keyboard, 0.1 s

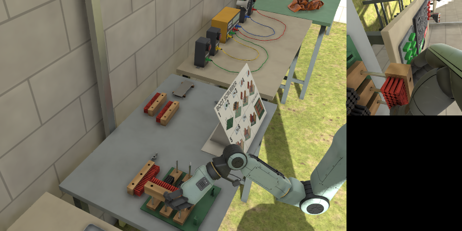R 24 999 769, -63 69 37, -49 1 -87, 50, tips 19 21 149, 27 90 150, 5 91 150, -16 82 145. Base. Camera 1942, 1 63 78, 100 -1 0

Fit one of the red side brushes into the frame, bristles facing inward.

> f2 x15 thumb 0 2 -1 ring 0 1 0
